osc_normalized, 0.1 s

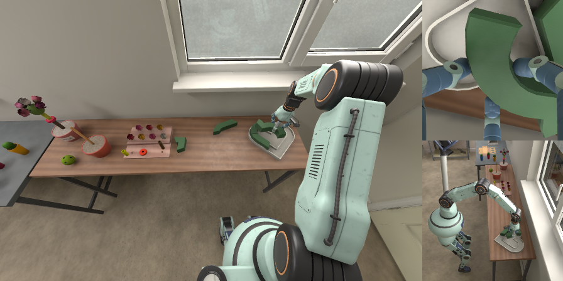R 540 -190 108, -2 0 -100, 19 98 0, 46, tips 0 -31 146, 27 16 146, -26 15 146. Base. Camera 41 208 763, 53 -1 -85, -3 -100 0

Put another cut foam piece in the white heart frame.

[0.024, -0.069, 0.004, 0.001, -0.006, 0.111, 0.39, 0.000, 0.000, 0.000, 0.000, 0.000, 0.000, 0.000, 0.000, 0.000, 0.000, 0.000, 0.000]
